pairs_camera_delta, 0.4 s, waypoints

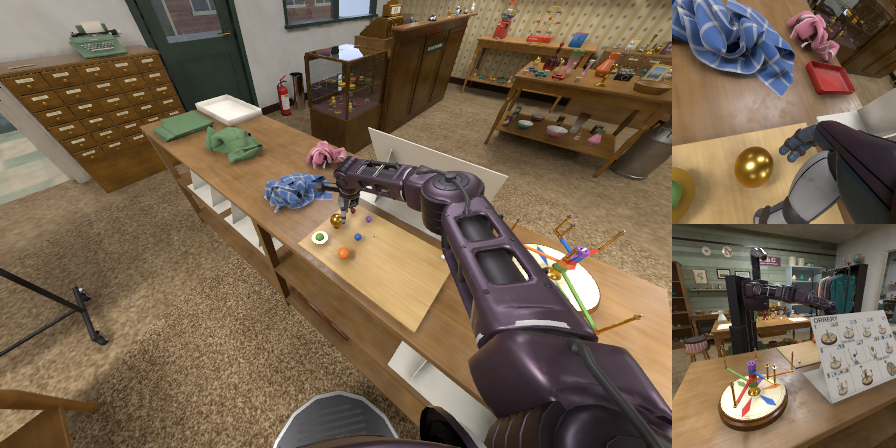R 26 -31 735, -2 85 53, 7 -53 85, 60, tips 13 3 104, 20 76 105, 5 75 105, -8 34 56, -18 33 50. Base. Head -10 47. Camera 589, 0 -68 -73

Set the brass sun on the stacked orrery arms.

position x=-23 y=+11 z=+15 rotation rx=+0.1 ry=+0.1 rz=+0.0 thumb thumb_x=+0 thumb_y=+0 thumb_z=+0 index index_x=+0 index_y=-1 index_z=+0 middle middle_x=+0 middle_y=+0 middle_z=+0 ring ring_x=+0 ring_y=+0 ring_z=+0 little little_x=+0 little_y=+0 little_z=+1 | base forward=+0 left=+0 turn_left=+0.0
